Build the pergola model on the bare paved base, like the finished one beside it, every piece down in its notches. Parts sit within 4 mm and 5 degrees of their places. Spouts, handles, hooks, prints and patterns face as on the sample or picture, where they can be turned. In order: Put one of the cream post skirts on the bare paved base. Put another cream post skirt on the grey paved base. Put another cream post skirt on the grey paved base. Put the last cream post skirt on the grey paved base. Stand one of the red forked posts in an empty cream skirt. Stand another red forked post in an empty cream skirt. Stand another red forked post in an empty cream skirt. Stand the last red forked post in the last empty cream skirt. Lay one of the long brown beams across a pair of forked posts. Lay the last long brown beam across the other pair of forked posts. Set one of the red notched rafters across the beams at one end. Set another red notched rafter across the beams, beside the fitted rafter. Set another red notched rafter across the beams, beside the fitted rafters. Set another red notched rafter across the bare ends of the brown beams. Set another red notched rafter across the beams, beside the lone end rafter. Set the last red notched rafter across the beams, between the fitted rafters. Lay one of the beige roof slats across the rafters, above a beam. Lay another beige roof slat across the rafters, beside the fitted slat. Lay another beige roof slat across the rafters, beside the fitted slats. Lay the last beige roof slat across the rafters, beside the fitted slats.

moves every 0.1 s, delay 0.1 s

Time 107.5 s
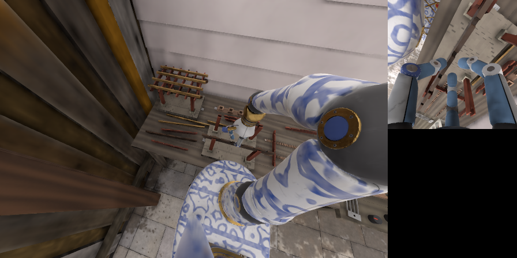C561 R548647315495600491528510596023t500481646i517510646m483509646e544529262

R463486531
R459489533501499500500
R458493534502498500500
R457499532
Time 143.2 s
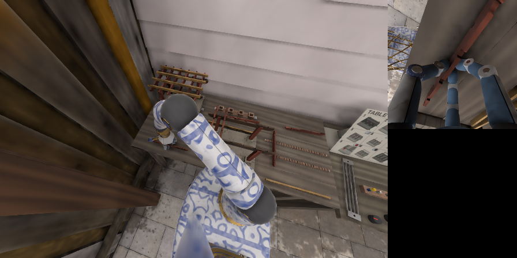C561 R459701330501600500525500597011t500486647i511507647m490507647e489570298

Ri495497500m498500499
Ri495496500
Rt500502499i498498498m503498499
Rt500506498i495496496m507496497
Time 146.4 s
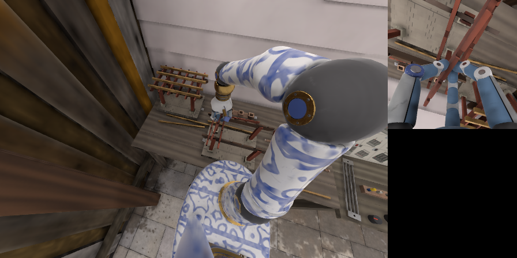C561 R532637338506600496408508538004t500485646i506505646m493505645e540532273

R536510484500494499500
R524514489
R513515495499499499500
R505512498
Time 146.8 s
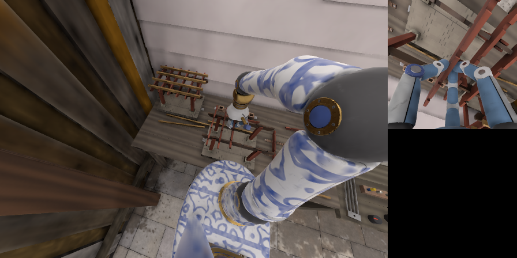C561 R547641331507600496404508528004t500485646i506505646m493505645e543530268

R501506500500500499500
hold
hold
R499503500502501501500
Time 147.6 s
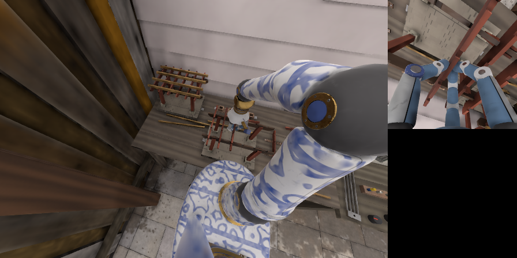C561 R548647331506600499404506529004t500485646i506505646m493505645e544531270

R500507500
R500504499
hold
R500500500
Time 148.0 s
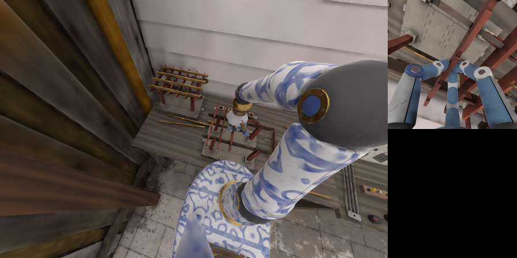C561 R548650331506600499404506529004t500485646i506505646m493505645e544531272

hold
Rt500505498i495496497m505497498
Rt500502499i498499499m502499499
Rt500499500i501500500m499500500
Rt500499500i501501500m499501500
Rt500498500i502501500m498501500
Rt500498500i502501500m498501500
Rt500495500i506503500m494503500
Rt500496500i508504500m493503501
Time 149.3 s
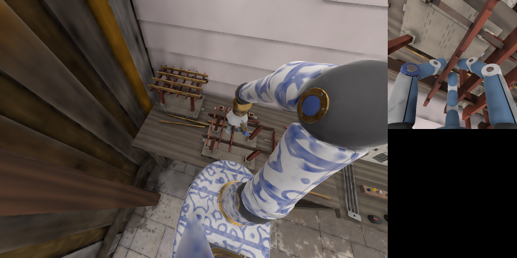C561 R548650331506600499404506529021t500480647i515509646m485509646e544531272

R503482502m499500500
R512477511500502501500
R522476520500505501500
R530479527500510500500
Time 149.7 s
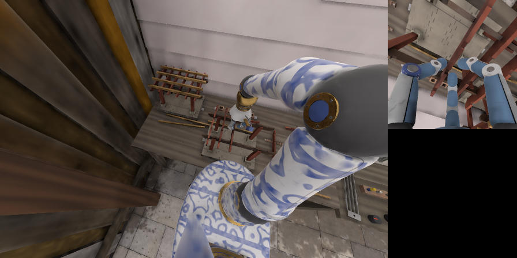C561 R551642334505600499405505531022t500481647i516510646m484509646e544531270

R535482529500515500500
R537490529500518500500
R539499528500519500500e507511529
R539509525501519500500
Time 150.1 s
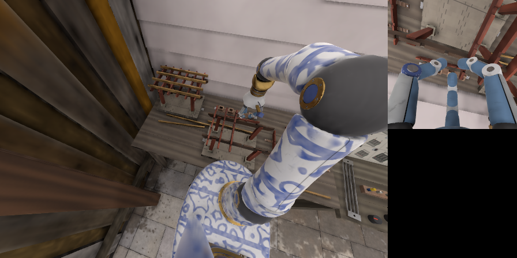C561 R565636345504600497414505551022t500481647i516510646m484509646e547533277

R538516522501519500500
R538522519501519500500
R537526517501519500500
R536527515501519500500
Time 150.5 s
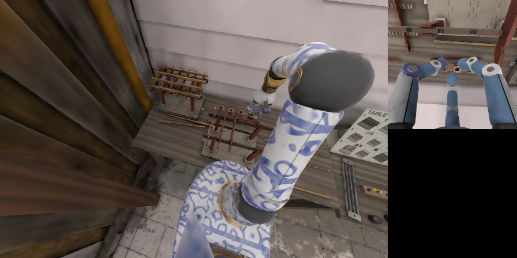C561 R581643355503600496431505572022t500481647i516510646m484509646e552539290

R537528514501519500500
R537528513502519500500
R537527513502519500500
R538526511501519500500
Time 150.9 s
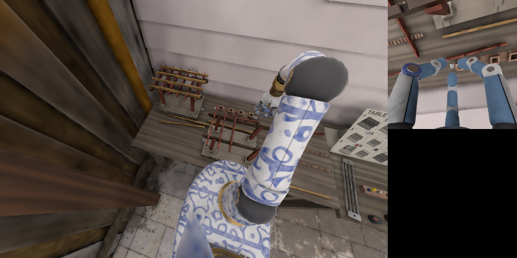C561 R596655361501600496454504589022t500481647i516510646m484509646e559549302

R538526511501518500500
R538525511502518500500
R539524510502519500500
R540524509501519499500
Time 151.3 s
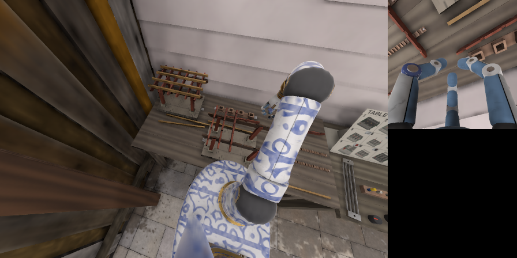C561 R610664365500600497476503597022t500481647i516510646m484509646e568561311

R540525509501519499500
R540525510502519500500
R540526509502518500500
R537527508501515499500
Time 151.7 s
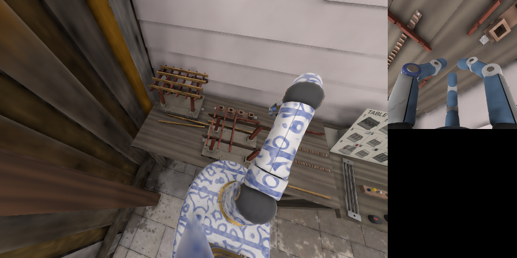C561 R629676370499600498507502600022t500481647i516510646m484509646e579576317

R532526508501510499500
R522523506501506499500
R513518503
R505510502
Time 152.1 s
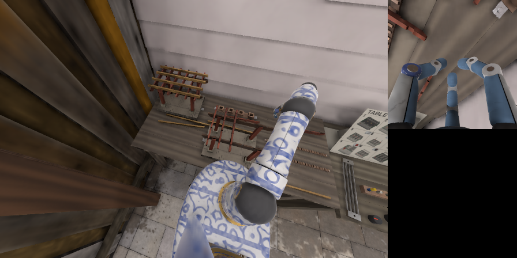C561 R640686372499600498520502598022t500481647i516510646m484509646e588594318

R501503501501500500500
hold
hold
hold
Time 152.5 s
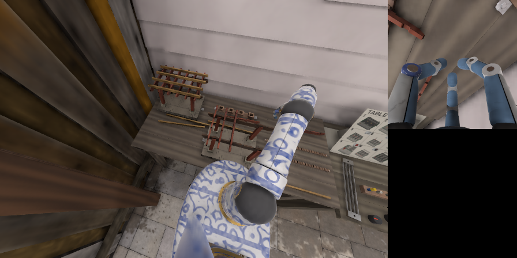C561 R641688373499600499520501598022t500481647i516510646m484509646e589597318

B500499500
B500494500
B500484500
B500472500
B500461501
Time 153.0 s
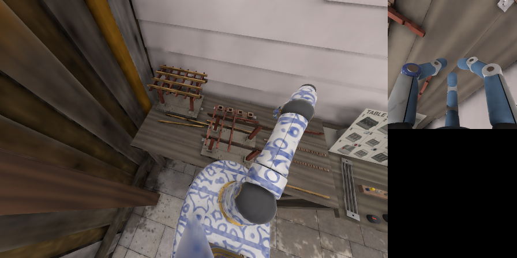C561 R641688373500600499520501598022t500481647i516510646m484509646e590597318

B500453501
B500448501
B500446500
B500446500
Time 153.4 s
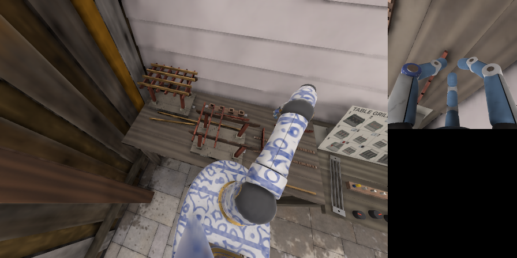C561 R641688373500600499520501598022t500481647i516510646m484509646e592597317

B501449500
B501455501
B500464501
B500474500
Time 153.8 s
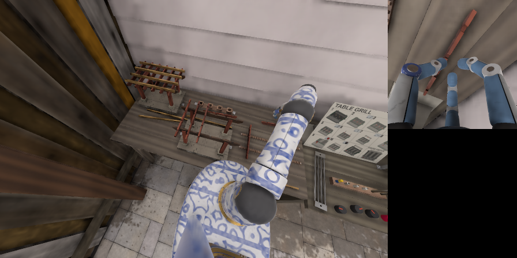C561 R641688373499600499520501598022t500481647i516510646m484509646e589597318

B500486500
hold
hold
hold
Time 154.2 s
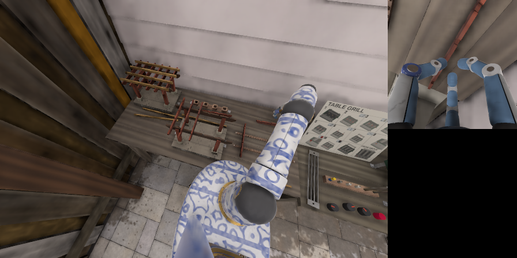C561 R641688373499600499520501598022t500481647i516510646m484509646e589597318

hold
hold
hold
R500508499t500497500i503501500m497502500
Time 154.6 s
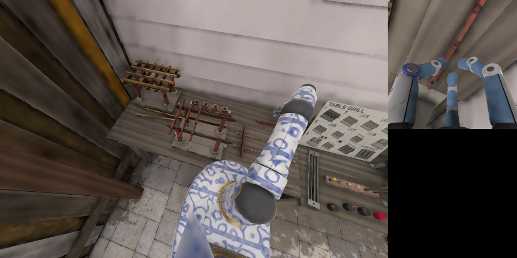C561 R641688373500600499520501598022t500481647i516510646m484509646e589597318

R501516498t500496500i504502500m496502500
R501522498
R500523499
R500521500
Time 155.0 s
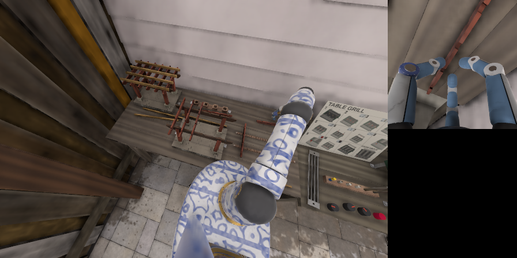C561 R641694372499600499520501598028t500478647i519511646m481511646e590601318

R500517500
R500510500
hold
hold
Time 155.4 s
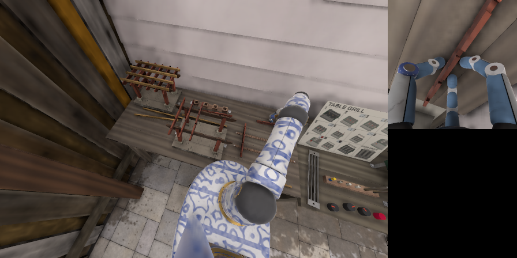C561 R641701373499600499520501598030t500477647i520512646m480511646e591606319

hold
Rt500505500i496498500m504498500
hold
Rt500505500m504498500
Rt500505500i496498500m504498500
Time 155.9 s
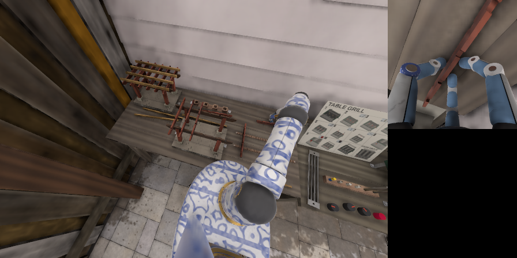C561 R641701373500600499520501598026t500480647i518511646m481511646e591606319

Rt500505500i496498500m504498500
Rt500505500i496498500m504498500
Rt500505500i496497500m504498500
Rt500501500i496497500m504497500
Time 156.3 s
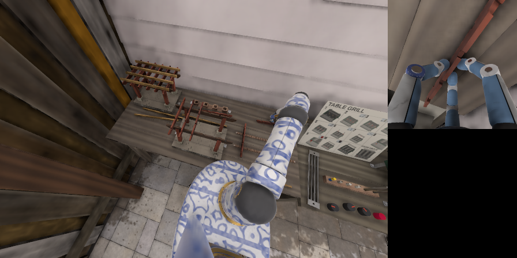C561 R641701373500600499520501598015t500486647i513508646m486508647e591606319

Ri496497500m500499500
Ri495496499
Rt500504499i498498499m503498499
Rt500508497i495496497m508495497
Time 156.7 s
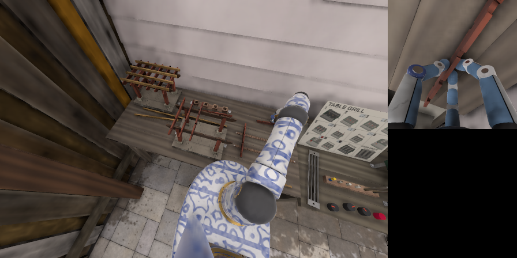C561 R641701373500600499520501598012t500486648i511507647m488507647e591606319

Rt500510496i493495495m510494495
hold
R499495499t500508496i494494496m505494497
R498488499m503494497
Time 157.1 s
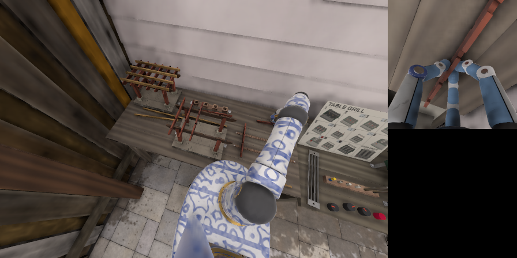C561 R641701373500600499520501598006t500488647i508507646m492507646e591606319

R492480497500499500500i496494497
R482474492500497500500
R473469488500492500500i495495496m505495496
R467467486499487500500
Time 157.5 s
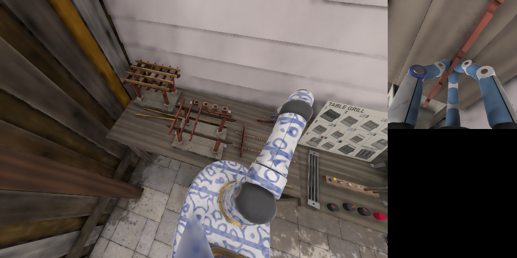C561 R638694371500600499518501598006t500487647i508507646m492507645e587595319

R466467486498484500500
R466468486498482501500
R466469486498481501500
R466469485498481500500
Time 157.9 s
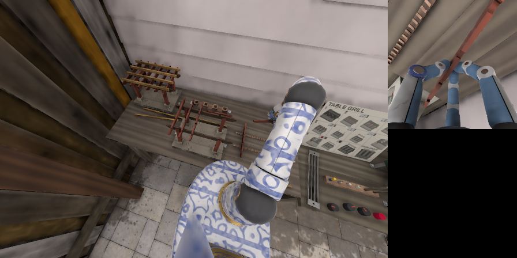C561 R626682366500600499500501600005t500488647i507507645m493507645e578573315

R465469486498481500500
R465470487498481501500
R465471487498482501500
R464471487498482500500
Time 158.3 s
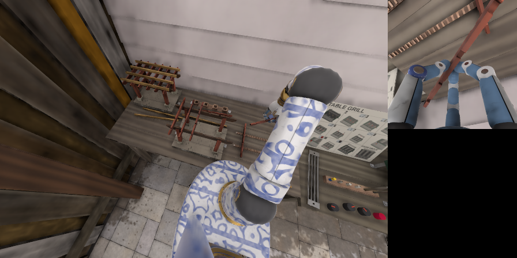C561 R610668359501600497470503595005t500488647i507507645m493507645e570558308

R463471488498481500500
R462472489498481500500
R462473490498481500500
R460474492498481500500
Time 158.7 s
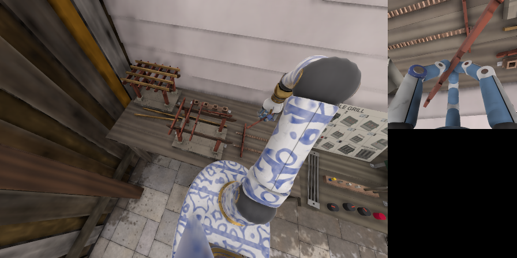C561 R595656353502600496446505584005t500488647i507507645m493507645e561546298

R459476494498482500500
R458479496498482500500
R457481495499482500500
R456483493499481500500
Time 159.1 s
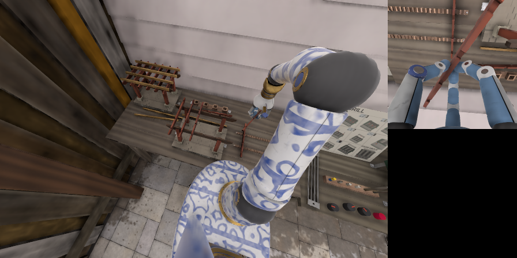C561 R578646350504600495426506567005t500488647i507507645m493507645e553539289

R456486489499481499500
R457490485499482499500
R457494480499483500500
R459497475499485500500
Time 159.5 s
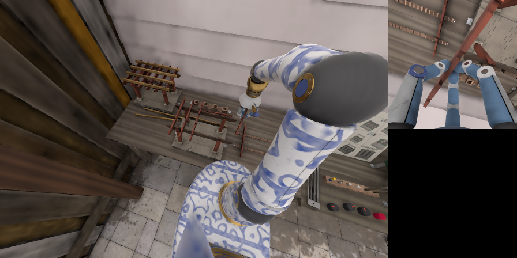C561 R562641347507600496412508547005t500488647i507507645m493507645e547534280

R464501475499489500500
R470505477499494500500
R478508484
R487511491
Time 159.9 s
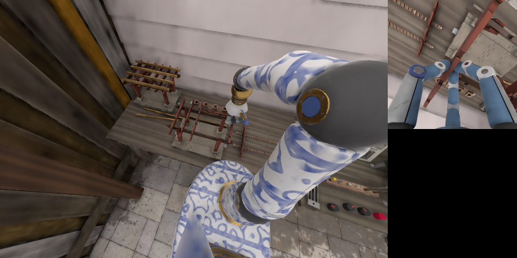C561 R545641335509600496405509529005t500488647i507507645m493507645e543531272

R494510496500500501500
hold
hold
hold
